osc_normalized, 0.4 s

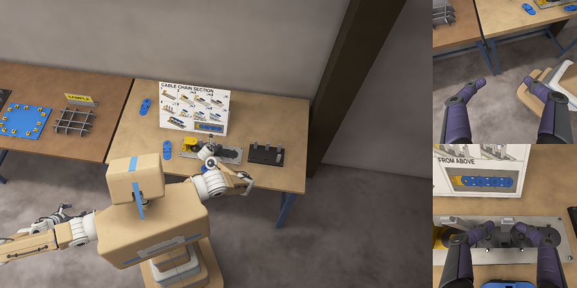R 439 -428 77, 55 -38 -75, -54 -84 3, 38, tips 0 -27 146, 0 27 146. L 279 363 190, 48 -50 -72, -72 -70 0, 68, tips 0 43 146, 0 -42 147. Base. Camera -540 -95 1895, 47 -17 -87, -36 -93 -1

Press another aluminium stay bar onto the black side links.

[-0.169, -0.008, 0.154, 0.000, 0.000, 0.000, 0.40, 0.000, 0.000, 0.000, 0.000, 0.000, 0.000, 0.000, 0.000, 0.000, 0.000, 0.000, 0.000, -0.09, 0.000, 0.000, 0.000, 0.000, 0.000, 0.000, 0.000, 0.000, 0.000]
